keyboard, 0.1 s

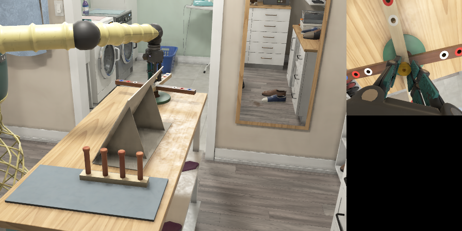R -88 596 1859, 1 100 1, -64 0 77, 27. Camera 715, 0 40 92, 100 -1 0

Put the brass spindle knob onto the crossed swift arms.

> f1 x27
